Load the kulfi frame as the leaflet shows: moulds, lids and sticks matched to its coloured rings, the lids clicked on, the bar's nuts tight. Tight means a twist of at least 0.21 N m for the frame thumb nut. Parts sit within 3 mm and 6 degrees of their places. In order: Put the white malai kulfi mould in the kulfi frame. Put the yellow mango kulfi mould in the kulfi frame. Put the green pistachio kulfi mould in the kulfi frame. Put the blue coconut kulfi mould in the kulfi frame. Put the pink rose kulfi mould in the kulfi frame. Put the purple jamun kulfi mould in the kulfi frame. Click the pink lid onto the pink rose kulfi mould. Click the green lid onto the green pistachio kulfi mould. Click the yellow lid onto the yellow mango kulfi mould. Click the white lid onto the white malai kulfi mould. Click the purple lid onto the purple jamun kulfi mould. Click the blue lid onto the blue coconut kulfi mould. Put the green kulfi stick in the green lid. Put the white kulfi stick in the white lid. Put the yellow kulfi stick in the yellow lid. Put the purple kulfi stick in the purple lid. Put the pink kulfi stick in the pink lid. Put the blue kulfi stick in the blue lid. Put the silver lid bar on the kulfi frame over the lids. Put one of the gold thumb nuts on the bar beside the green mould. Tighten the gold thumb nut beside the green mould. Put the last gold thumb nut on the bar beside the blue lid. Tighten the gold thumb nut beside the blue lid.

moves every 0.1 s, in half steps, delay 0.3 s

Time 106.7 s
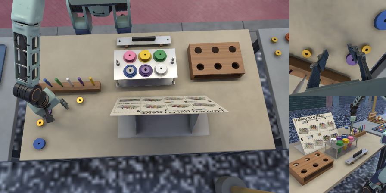C572 R405747311500600500427500432069e426618374

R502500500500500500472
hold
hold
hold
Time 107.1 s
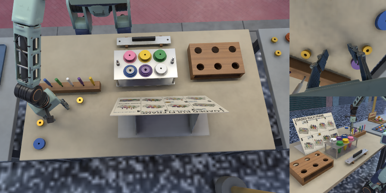C572 R405748311500600500427500432069e426619374

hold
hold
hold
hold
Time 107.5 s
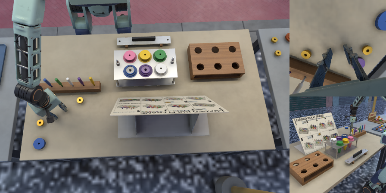C572 R405748311500600500427500432041e426619374

R494492500
R484482503500502500528
R460472505500504500500
R437466509500504500500
R419466510500504500500
R419474510500506500500
